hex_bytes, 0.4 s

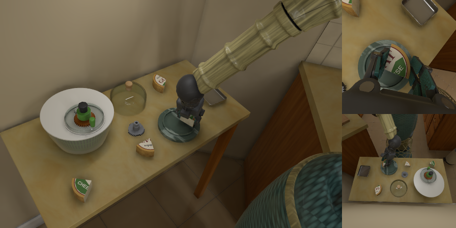R 176 733 689, 18 90 40, 91 0 -42, 56. Camera 1621, 10 73 68, 99 -14 0

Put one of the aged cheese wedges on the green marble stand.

7AD8128B08067FE7F18B4
